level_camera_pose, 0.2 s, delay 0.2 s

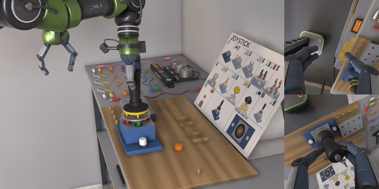R -47 392 1088, 4 95 30, 9 -31 95, 32, tips 0 -25 145, 12 24 146, -12 24 147. L -313 400 1271, -6 100 -3, 91 7 40, 68, tips 0 43 145, 12 -42 146, -12 -42 147. Base. Camera 601, -2 37 93, 100 6 0
R488598522504595530509469595032t500500500i500500500m500500500 L422600568494600497591507540068t500500500i500500500m500500500 B500500500

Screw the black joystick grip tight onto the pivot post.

R488598522524595518578470555017t500515496i500489497m500488496 Lm500499500
